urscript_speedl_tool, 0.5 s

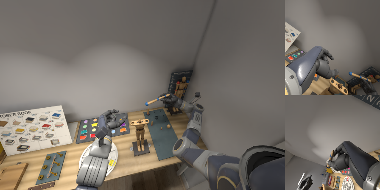R 115 476 478, -91 -28 -32, -35 7 93, 2, tips 15 34 124, 16 57 126, 6 45 63, -10 43 56, -22 42 51. L -104 416 308, 57 34 75, 78 6 -62, 23, tips 15 -21 124, 15 -73 126, 6 -43 75, -10 -40 66, -22 -39 60. Base. Camera 1634, 0 69 73, 100 0 0

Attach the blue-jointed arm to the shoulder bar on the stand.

speedl(in_tool([0.051, -0.047, 0.041, 0.08, 0.67, 0.00]), a=5) # right
rq_move(255) # right
set_thumb([0.000, 0.000, 0.000]) # right
set_index([0.000, 0.000, 0.000]) # right
set_middle([0.000, 0.000, 0.000]) # right
set_ring([0.000, 0.000, 0.000]) # right
set_little([0.000, 0.000, 0.000]) # right
speedl(in_tool([0.145, 0.038, 0.059, -0.54, 0.01, 0.43]), a=5) # left
rq_move(195) # left
set_thumb([0.000, 0.000, 0.000]) # left
set_index([0.000, 0.000, 0.000]) # left
set_middle([0.000, 0.000, 0.000]) # left
set_ring([0.000, 0.000, 0.000]) # left
set_little([0.000, 0.000, 0.000]) # left
set_base([0.000, 0.000, 0.000])
